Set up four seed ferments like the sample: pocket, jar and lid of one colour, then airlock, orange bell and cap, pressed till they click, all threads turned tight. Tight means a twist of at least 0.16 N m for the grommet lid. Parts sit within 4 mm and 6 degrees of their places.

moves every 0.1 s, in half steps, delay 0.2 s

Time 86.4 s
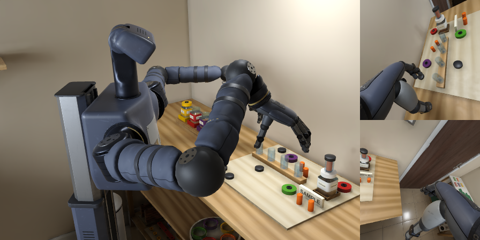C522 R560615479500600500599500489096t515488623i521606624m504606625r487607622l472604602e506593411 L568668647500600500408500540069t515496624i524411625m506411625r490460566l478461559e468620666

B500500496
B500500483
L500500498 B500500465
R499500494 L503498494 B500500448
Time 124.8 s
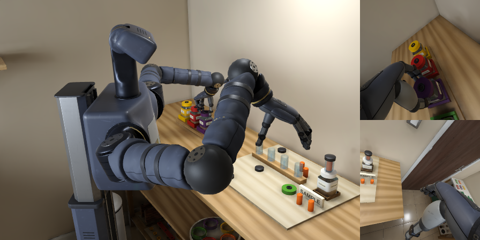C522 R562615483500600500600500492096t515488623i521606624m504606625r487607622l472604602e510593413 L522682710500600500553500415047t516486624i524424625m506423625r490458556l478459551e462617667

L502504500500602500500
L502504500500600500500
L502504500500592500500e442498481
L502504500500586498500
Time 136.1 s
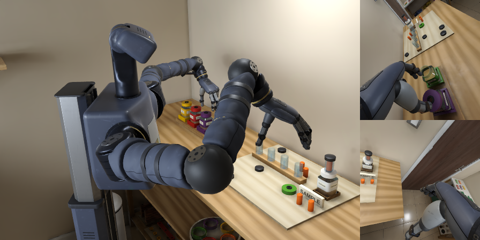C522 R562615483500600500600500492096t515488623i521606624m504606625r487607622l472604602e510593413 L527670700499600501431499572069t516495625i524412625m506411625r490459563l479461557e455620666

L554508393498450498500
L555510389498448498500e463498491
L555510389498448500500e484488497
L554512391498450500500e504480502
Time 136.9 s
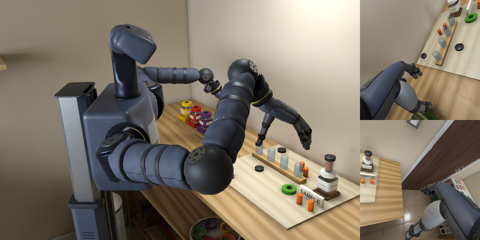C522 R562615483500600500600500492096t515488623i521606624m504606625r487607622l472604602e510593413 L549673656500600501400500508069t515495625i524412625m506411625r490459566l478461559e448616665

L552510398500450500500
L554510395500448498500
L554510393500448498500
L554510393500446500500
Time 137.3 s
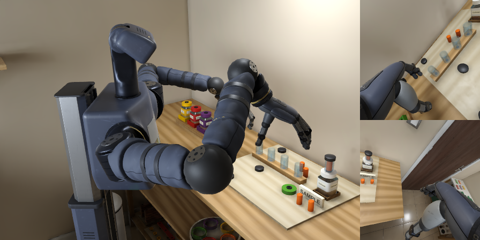C522 R562615483500600500600500492096t515488623i521606624m504606625r487607622l472604602e510593413 L559675634499600500404499474069t515495625i524412625m506411625r490459566l478461559e470616667

L554508391500446500500e677498450
L554508391500448500500e671498427
L554508391500448500500e661494408
L554510391500448500500e647498391
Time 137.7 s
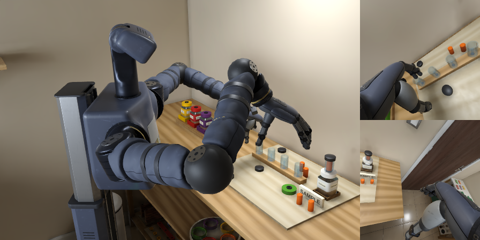C522 R562615483500600500600500492096t515488623i521606624m504606625r487607622l472604602e510593413 L571677611500600500421500439069t515495625i524412625m506411625r490459566l478461559e506616656

L554510391500448500500e628506379
L552518390500450500500e606518375
L550530392500450500500e591514364
L545546404500450500500e571522366
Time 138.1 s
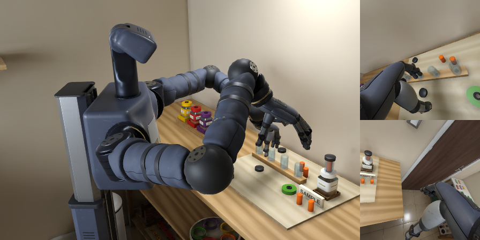C522 R562615483500600500600500492096t515488623i521606624m504606625r487607622l472604602e510593413 L583679588499600500451500413069t515495625i524412625m506411625r490459566l478461559e534617631

L537566425500452498500e547540384
L523576450500460498500e526548412
L512566477500472498500
L505544494498484498500
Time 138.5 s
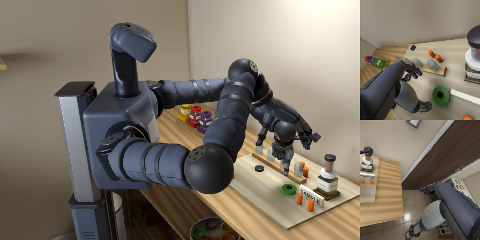C522 R562615482500600500600500492096t515488623i521606624m504606625r487607622l472604602e510593413 L591691569500600501485501401069t515495625i524412625m506411625r490459566l478461559e545625606

L500520500
hold
L500500500
hold
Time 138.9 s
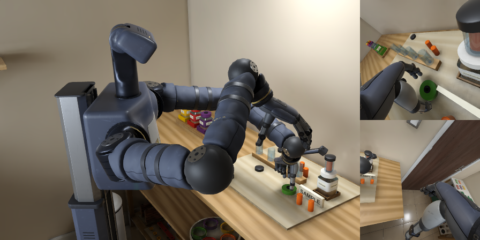C522 R562615483500600500600500492096t515488623i521606624m504606625r487607622l472604602e510593413 L592699567500600500495500400069t515495625i524412625m506411625r490459566l478461559e545629603

L500506502t500496500i500506500m500505500
L502516504
L502526504t500496500i500505500m500505500
L502532500t500496500i500505500m500505500
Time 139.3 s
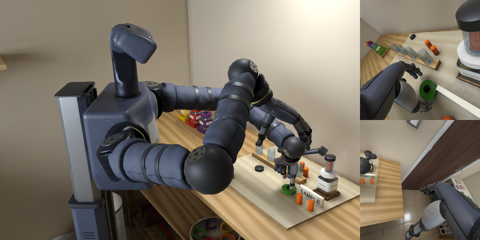C522 R562615483500600500600500492096t515488623i521606624m504606625r487607622l472604602e510593413 L593700567500600500495500400064t515493625i524415625m506414625r490459566l478461559e545629603

L500528500i500505500m500505500
L500518500t500496500i500505500m500505500
L500510500500500500500t500496500i500505500m500505500
Li500505500m500505500
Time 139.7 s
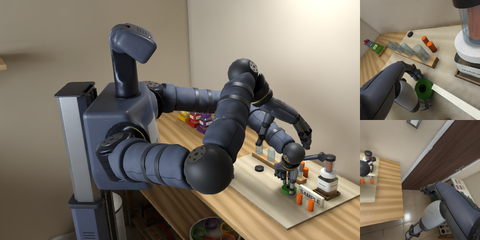C522 R562615483500600500600500492096t515488623i521606624m504606625r487607622l472604602e510593413 L593706568500600500495500400053t515489625i524421625m506420625r490459566l478461559e545633601

Lt499500500i499500500m501500500
Lt500489499i499504500m500503499r500500499l501500499
L500502500t501477497i499509499m500508498r500500497l501500497
Lt503470493i499514497m500513496
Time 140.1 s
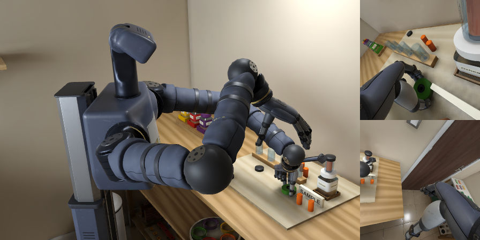C522 R562615483500600500600500492096t515488623i521606624m504606625r487607622l472604602e510593413 L593707568500600500495500400051t515489625i523423625m506423625r490459566l478461559e545633601

Lt503472494r500500497l501500497
L500492500t503471494i498517497m500516496r500500497l500500498
L500470502500498500500l500500498
L493446515500496500500t502470493r500500497l500500498
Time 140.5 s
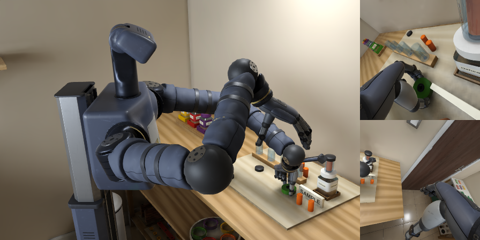C522 R562615483500600500600500492096t515488623i521606624m504606625r487607622l472604602e510593413 L593707568500600500495500400047t515485624i524424625m506423625r490459562l479461556e545633601

L480432540500494500500e493460552
L470434567500492500500r500499497l500499498e483454575
L458450588500490500500e474450586
L450468602500490502500e461456595
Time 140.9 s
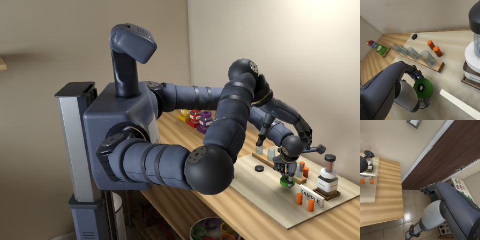C522 R562615482500600500600500492096t515488623i521606624m504606625r487607622l472604602e510593413 L590695573500600500498500400047t516486625i524424626m506424625r491460559l479461554e543625612

L450476606500490502500r499499499l500499499e451470596
L448480606500490500500e443484591
L448480606500490500500e433486590
L450478606500490502500r500499499l500499499e430484582
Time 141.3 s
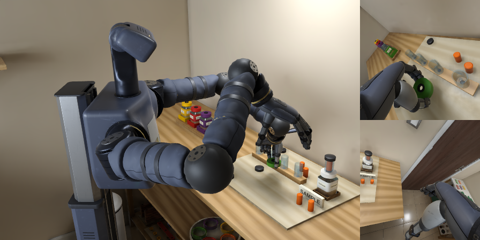C522 R562616483500600500600500492096t515488623i521606624m504606625r487607622l472604602e510593413 L580688595500600500506500400047t516486625i524424626m506424625r490458557l478459552e533618633

L448480606502488502500e425488575
L448480604502488500500e419492571
L448480604500490500500e414492566
L448482606500490500500e408494558
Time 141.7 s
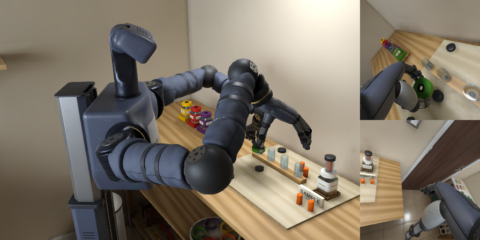C522 R562615483500600500600500492096t515488623i521606624m504606625r487607622l472604602e510593413 L569683618500600500514500401047t516486625i524424626m506424625r490457556l478458551e516615650

L450480606500490500500e407496550
L448480606502490502500e406500541
L448480604502490502500e409502534
L450480604502490500500
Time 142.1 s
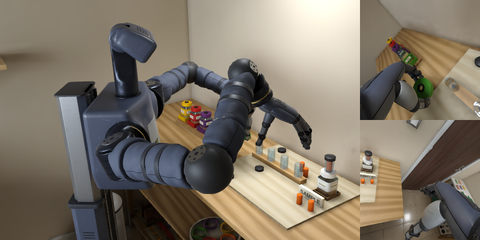C522 R562615483500600500600500492096t515488623i521606624m504606625r487607622l472604602e510593413 L558679641500600499521499402047t516486625i524424626m506424625r490457556l478458551e496615661

L450480606500490500500
L448480606500490500500
L448480606502490500500
L450484602502490500500
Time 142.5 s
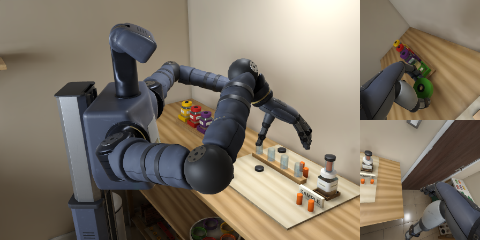C522 R562615483500600500600500492096t515488623i521606624m504606625r487607622l472604602e510593413 L547675664500600499528499404047t516486625i524424626m506424625r490457556l478458551e477616666

L453494596502490500500
L461510577500492500500
L478532542500494500500
L493538513
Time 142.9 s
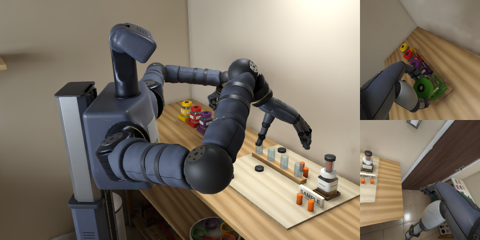C522 R562615483500600500600500492096t515488623i521606624m504606625r487607622l472604602e510593413 L537673683500600500534500406047t516486625i524424626m506424625r490457556l478458551e466616667

L500522500
hold
hold
L500498500
